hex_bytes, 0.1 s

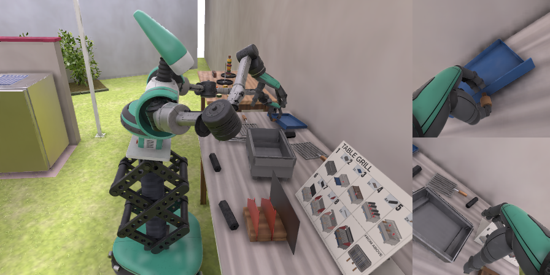R 255 353 1006, 0 100 0, 100 0 10, 96, tips 15 -12 123, 21 106 124, 4 106 125, -13 107 122, -28 104 102. L 469 665 1601, 12 99 3, -95 12 -28, 30, tips 15 -24 124, 24 -69 125, 6 -69 124, -10 -41 59, -21 -39 53. Base. Camera 709, 1 45 89, 100 -2 0

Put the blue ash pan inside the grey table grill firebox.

8008008008008008000008008008008008008008008008008008008008008008007F27F0789800800800D897FF7F07F47F781A7F38068178048027F97EE7FB7F27EA800800800
